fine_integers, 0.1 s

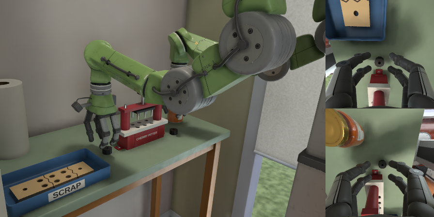R 440 -84 893, 0 0 -100, -100 1 0, 41, tips 18 -28 147, 18 28 147, -18 28 147, -18 -28 146. L 465 222 861, 0 0 -100, 100 -1 0, 41, tips 18 28 146, 18 -28 146, -18 -28 146, -18 28 146. Base. Camera -201 660 1246, 65 -68 -33, -71 -70 6
44036,-8357,89334,22046,-22370,-23,4058,1842,-2814,14692,1842,2844,14676,-1842,2829,14665,-1842,-2818,14636,46459,22199,86101,-22313,-22105,-19,4067,1850,2847,14647,1842,-2820,14637,-1842,-2811,14636,-1842,2824,14641,0,0,0

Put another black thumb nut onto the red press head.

43248,-8797,86866,22044,-22366,16,4097,1842,-2812,14697,1842,2879,14682,-1842,2773,14691,-1842,-2863,14646,46466,22206,86098,-22311,-22101,-27,4115,1849,2883,14669,1842,-2837,14648,-1842,-2828,14648,-1842,2841,14653,9,-1,-1
